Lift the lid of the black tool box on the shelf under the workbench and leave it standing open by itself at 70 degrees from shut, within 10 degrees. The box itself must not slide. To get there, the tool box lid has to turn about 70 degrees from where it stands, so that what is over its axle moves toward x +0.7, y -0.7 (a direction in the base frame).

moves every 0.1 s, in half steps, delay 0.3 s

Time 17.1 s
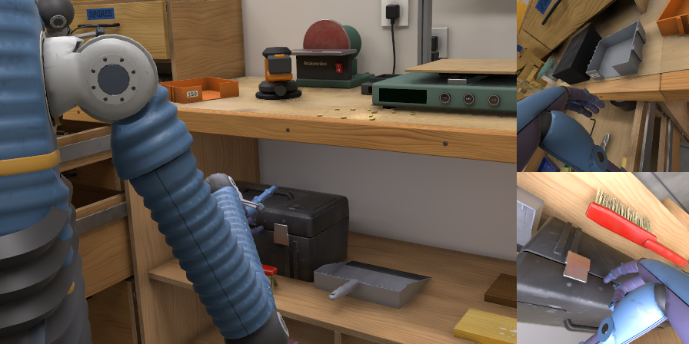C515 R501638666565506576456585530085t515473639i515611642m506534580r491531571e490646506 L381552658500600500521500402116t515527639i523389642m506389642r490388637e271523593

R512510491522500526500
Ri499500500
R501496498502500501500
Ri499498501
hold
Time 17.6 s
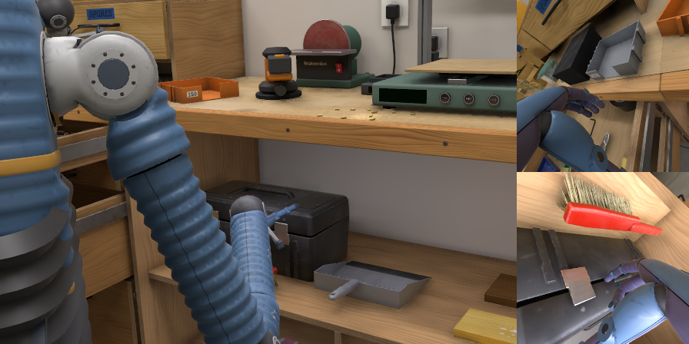C515 R506642663562508578433556548086t515473639i515613641m506534580r491531571e488647493 L381552658500600500521500402116t515527639i523389642m506389642r490388637e271523593

R499498497505504503500i500497501
R498504495515510510500i500496501
R499510493521512516500e428524490
R506510494522508522500i499496501e452514487
R506506497517502519500e482504490
R505500498509500509500i499496501
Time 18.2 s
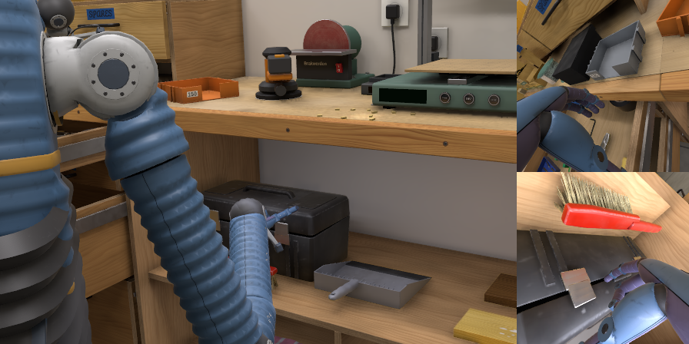C515 R506644662565506576432549554085t515473639i515613642m506534580r491531571e480650491 L381552658500600500521500402116t515527639i523389642m506389642r490388637e271523593

hold
hold
hold
R503492499504502505500
R504488500508502511500i499495501
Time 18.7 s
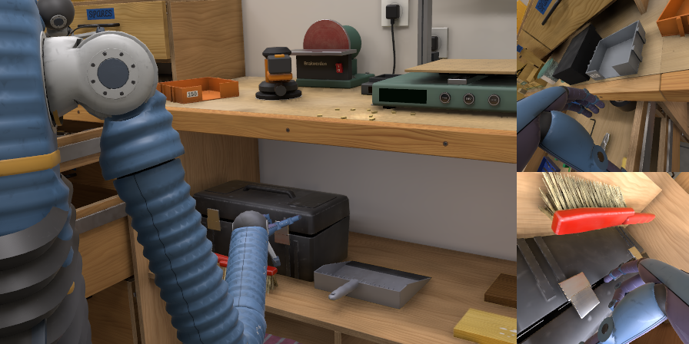C515 R507646661565506575428537559085t515473639i515612642m506534580r491531571e479650489 L381552658500600500521500402116t515527639i523389642m506389642r490388637e271523593

R504486500512502516500
R507484499515502518500
R507484499518502521500
R506482501520502525500i497495501
R507480504519500527500
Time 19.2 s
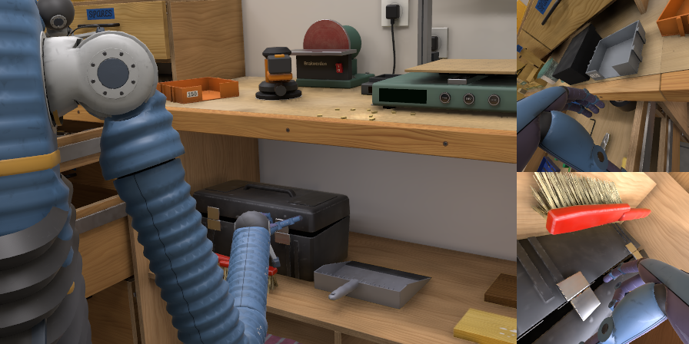C515 R507644661565508575426527561085t515473639i516611642m506534580r491531571e479650488 L381552658500600500521500402116t515527639i523389642m506389642r490388637e271523593

R508478507521500528500
R507478508523502529500
R506478510523502529500
R507472516523500529500
R508468518521500528500
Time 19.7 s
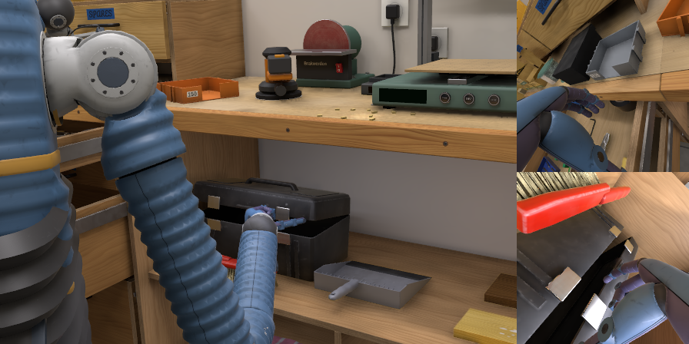C515 R509641662563510577423499563084t515473639i515610642m506534580r491531571e482649487 L381552658500600500521500402116t515527639i523389642m506389642r490388637e271523593

R508462523519500529500i497500500
R511460526516502529500
R513454530513502530500i498502499
R514452533508502532500i499502499
R516450536505502532500i499503499
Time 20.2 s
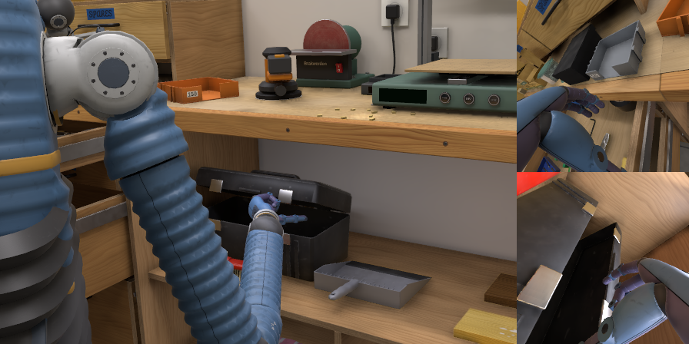C515 R511634667560512579427468561083t515473639i514607643m506534580r491531571e485648492 L381552658500600500521500402116t515527639i523389642m506389642r490388637e271523593

R517454539502504533500i499503499e436518574
R518456542500504532500i500504499e423516585
R518458542499504531500e421510589
R517462539499506527500i500503499
R516468536501506523500
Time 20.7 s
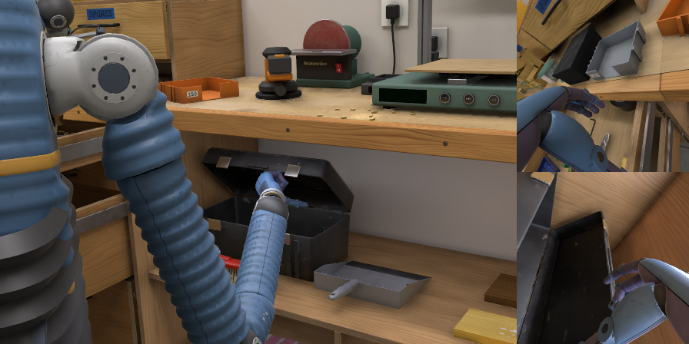C515 R515624677557526578442445560084t515473639i514609642m506534580r491531571e473651509 L381552658500600500521500402116t515527639i523389642m506389642r490388637e271523593

R514474533500504521500i500502500
R512478527499504518500i500502500
R511482522501504514500
R508484518503504511500
R506488515502504508500i501500500
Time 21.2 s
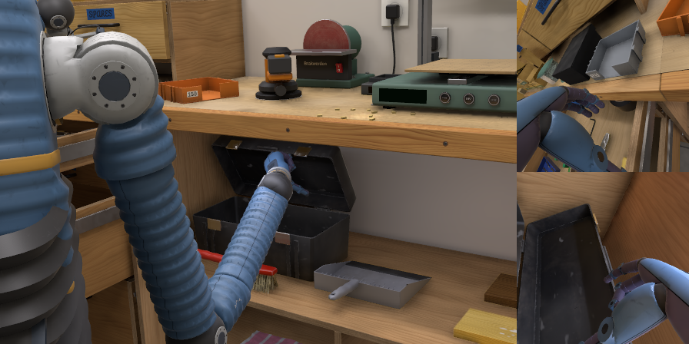C515 R520618687552539576458434562085t515473639i514612642m506534580r491531571e459651528 L381552658500600500521500402116t515527639i523389642m506389642r490388637e271523593

R505490512i501499500
R504492509
R504492505i500499500
R502494501502500501500
hold
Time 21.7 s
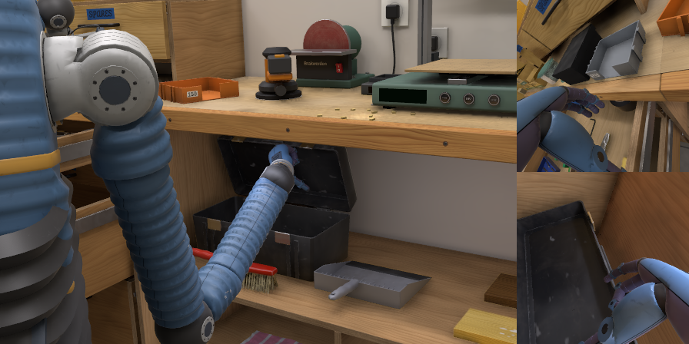C515 R522616692551542575465430562085t515473639i515612642m506534580r491531571e456650535 L380552658500600500521500402116t515527639i523389642m506389642r490388637e271523593

R498496499
hold
hold
hold
hold
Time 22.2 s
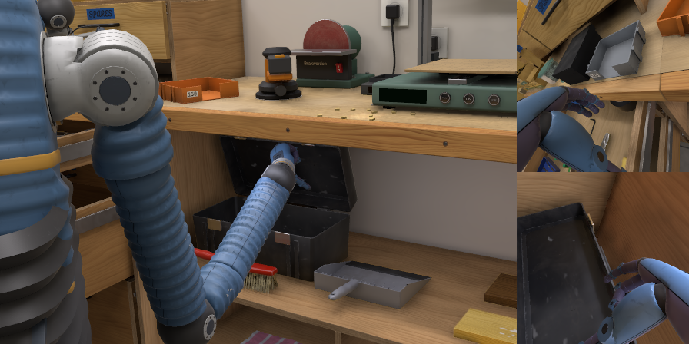C515 R522615693551541576465430562085t515473639i515611642m506534580r491531571e457649535 L381552658500600500521500402116t515527639i523389642m506389642r490388637e271523593

hold
hold
hold
hold
hold
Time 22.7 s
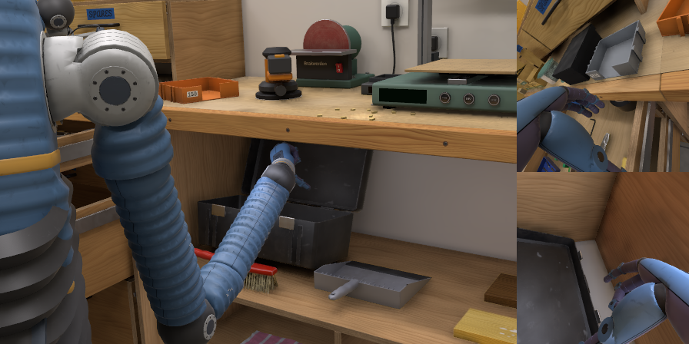C515 R522615693551541576465430562085t515473639i515611642m506534580r491531571e457649535 L381552658500600500521500402116t515527639i523389642m506389642r490388637e271523593

hold
R500492509502502501500t500502500i500497500
R500490521504504505500t500505502i500494500
R500484541510508510500t500508502i500491500e469488552
R502480558515510515500t500510502i500490500e461480570
